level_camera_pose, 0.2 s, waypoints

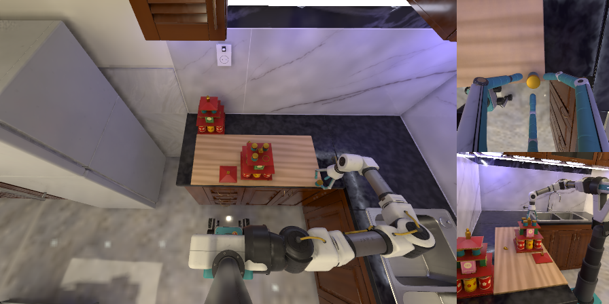R 583 1062 343, 0 100 0, 81 0 -58, 54, tips 0 -33 199, 29 17 200, -29 17 199. Base. Camera 1133, -1 89 46, 100 1 0
R646766336500600500581500442054t500500500i500500500m500500500 B500500500

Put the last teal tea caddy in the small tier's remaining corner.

R646766336500600500581500442052t500502500i498499500m502499500
